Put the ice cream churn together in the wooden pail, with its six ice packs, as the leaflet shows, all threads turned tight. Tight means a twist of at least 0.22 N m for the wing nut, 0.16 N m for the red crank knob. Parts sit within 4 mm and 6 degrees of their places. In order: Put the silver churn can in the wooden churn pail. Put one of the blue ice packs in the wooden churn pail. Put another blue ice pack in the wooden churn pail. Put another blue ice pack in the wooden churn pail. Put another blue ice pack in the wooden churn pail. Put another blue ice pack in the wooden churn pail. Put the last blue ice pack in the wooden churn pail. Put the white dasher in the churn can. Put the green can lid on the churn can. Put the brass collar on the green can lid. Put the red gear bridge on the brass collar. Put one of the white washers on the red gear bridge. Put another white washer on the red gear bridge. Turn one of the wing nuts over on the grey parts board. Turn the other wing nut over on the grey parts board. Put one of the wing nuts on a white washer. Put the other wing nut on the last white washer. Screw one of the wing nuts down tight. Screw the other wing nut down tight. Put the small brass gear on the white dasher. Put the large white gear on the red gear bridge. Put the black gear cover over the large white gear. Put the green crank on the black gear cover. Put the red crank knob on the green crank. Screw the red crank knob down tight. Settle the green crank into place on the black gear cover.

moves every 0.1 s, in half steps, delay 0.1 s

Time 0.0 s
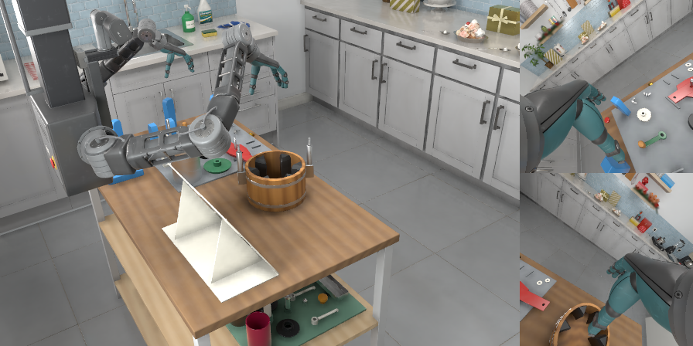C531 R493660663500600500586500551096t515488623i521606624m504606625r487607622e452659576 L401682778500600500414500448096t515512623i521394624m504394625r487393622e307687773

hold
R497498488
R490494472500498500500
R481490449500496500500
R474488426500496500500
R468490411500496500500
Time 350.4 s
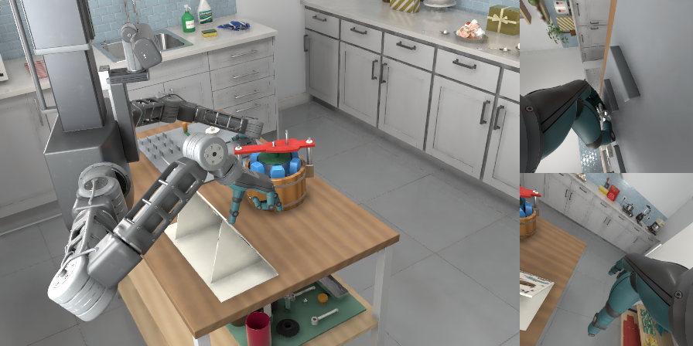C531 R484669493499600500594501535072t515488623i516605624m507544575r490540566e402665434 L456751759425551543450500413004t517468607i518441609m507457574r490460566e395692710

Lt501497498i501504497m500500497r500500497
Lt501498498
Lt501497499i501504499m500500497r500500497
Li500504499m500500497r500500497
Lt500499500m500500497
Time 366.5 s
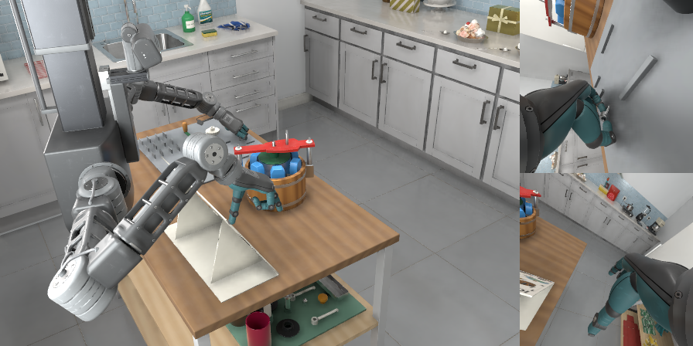C531 R484669493499600500594501535072t515488623i516605624m507544575r490540566e402665434 L463753758545581538437499577007t518470606i518438608m506457574r490460566e360674718

Lt500498500i500505500
Lt500498500i500505500
Lt500497500i501505500
Lt500496500i501505500
Lt500496500i501505499
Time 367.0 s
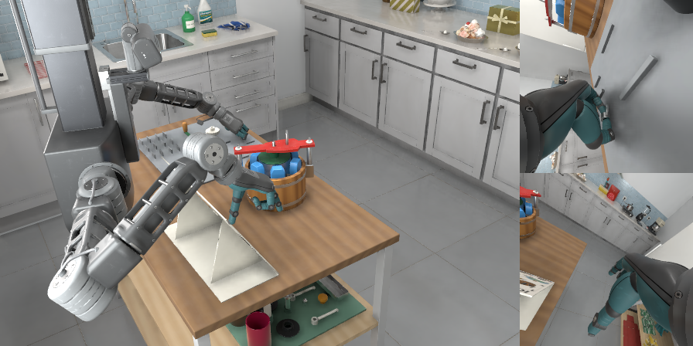C531 R484669493499600500594501535072t515488623i516605624m507544575r490540566e402665434 L464753758545581538437499577001t517466606i519444608m506457574r490460566e360674718

Lt500500499i500501499
Lt500498498i500503497m500499499r500500499
Lt501496498i501505497m500500497r500500497
Lt500498499i500503498
Li500503499m500500497r500500497
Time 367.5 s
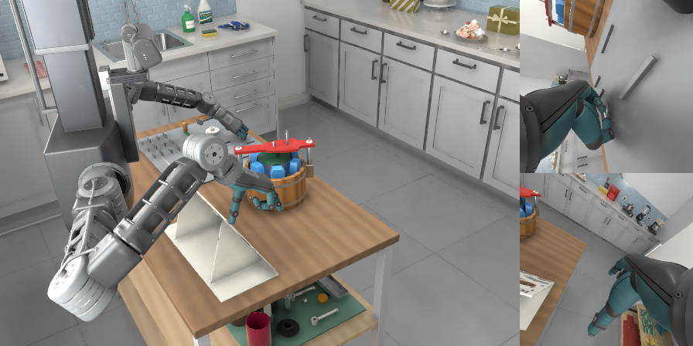C531 R484669493499600500594501535072t515488623i516605624m507544575r490540566e402665434 L463753758545581538437499577001t518466606i519444608m506457571r490460564e360674718

Lm500500497r500500497
hold
Lt500499499m500500498r500499498
hold
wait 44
L500488500
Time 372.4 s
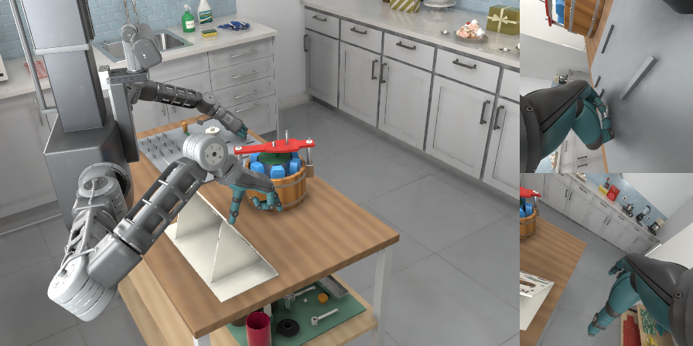C531 R484669493499600500594501535072t515488623i516605624m507544575r490540566e402665434 L463753758545581538437499577001t518466606i519444608m506457568r490459560e360674718

L500476500
L498468501
L495468497497502503500
L484476488491502511500
L472484481484502517500
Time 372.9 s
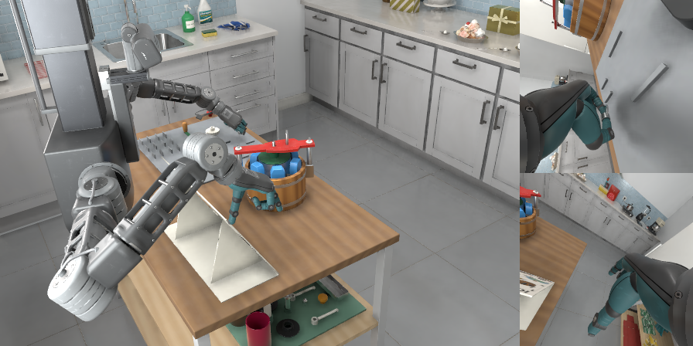C531 R484669493499600500594501535072t515488623i516605624m507544575r490540566e402665434 L462746757544582536437499578001t518466606i518444608m506457568r490459560e358672718

L462490476481504522500
L459494472479506527500
L459496472477504528500
L459496472477504528500t499498499i501504498
L458496471477506528500m500499499r500500499
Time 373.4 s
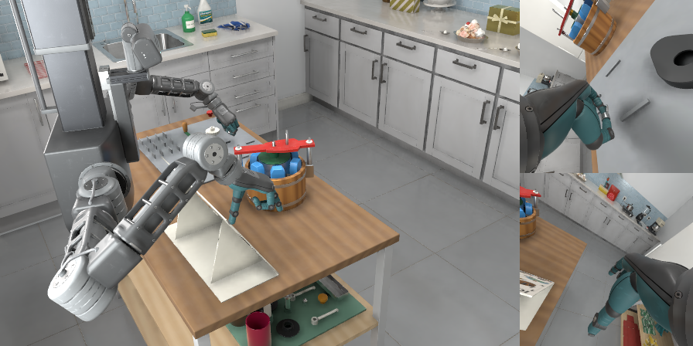C531 R484669493499600500594501535072t515488623i516605624m507544575r490540566e402665434 L451745749524595518440500580001t518466606i518444608m506457568r490459560e356670718

L458498471477506528500t499497498i501505497m500499498r500499498
L458498471479504527500m500500497
L458498471479504527500t500496498m500500497r500499498
L458498471477504528500t500498498i501504497r500499498
L459498472477504528500i501505497
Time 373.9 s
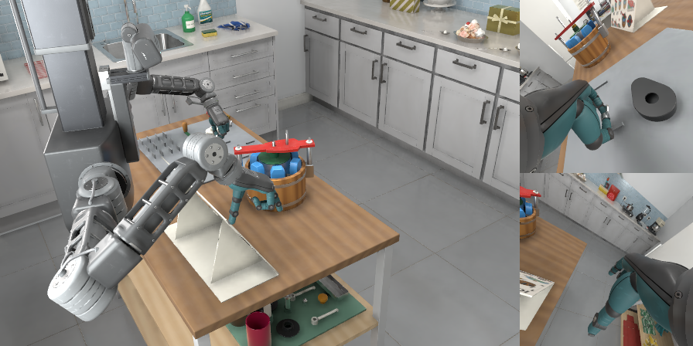C531 R484669493499600500594501535072t515488623i516605624m507544575r490540566e402665434 L437744739497600494443503582001t517466606i519444608m506456564r490457558e357670718

L461500474478506525500t500497498
L466502475481504522500m500499499
L477512484488502516500t500499499i501503498m500500501
L488520493492502509500m500500502r500501502
L497514497m500501503
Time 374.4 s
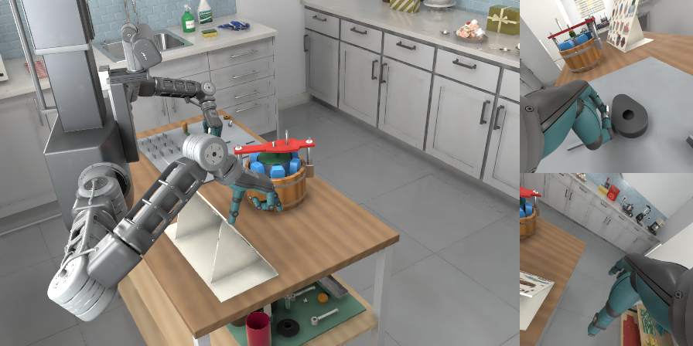C531 R484669493499600500594501535072t515488623i516605624m507544575r490540566e402665434 L429746734480596480445505583001t517466606i519444608m506456565r490457557e360673718

Lr500501503
L500500500
hold
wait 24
L495506497
L490512495
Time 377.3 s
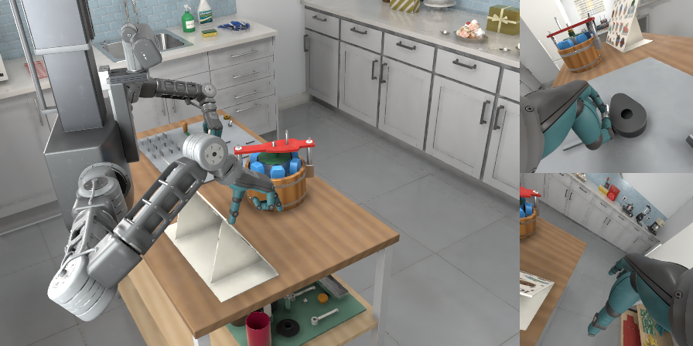C531 R484669493499600500594501535072t515488623i516605624m507544575r490540566e402665434 L428747733480596480445506583001t517466606i519444608m506456566r490458560e360673718

L488512495
L493508498
L498502499502500499500
hold
hold
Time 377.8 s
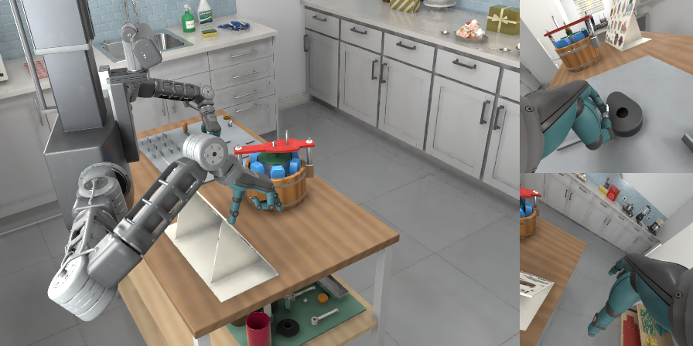C531 R484669493499600500594501535072t515488623i516605624m507544575r490540566e402665434 L427748733480596481445505583001t518466606i519444608m506456567r490458560e358672718

hold
hold
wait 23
Li500502499m500500501
Lt500499500i500501500m500500501
Lt500502500i500498500m500500499
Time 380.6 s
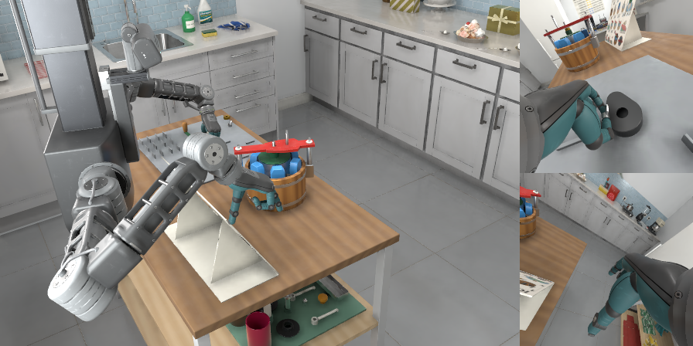C531 R484669493499600500594501535072t515488623i516605624m507544575r490540566e402665434 L427748732480596481445505583001t518466606i519444608m506456567r490458560e358672718

L500502500t500504501i500496500m500500499
Lt500507501i499491500m500500501r500500501
Lt499510501i498488500m500500504r500501503
Lt499510501m500500506r500501504
Lt499508500m500500505r500501504
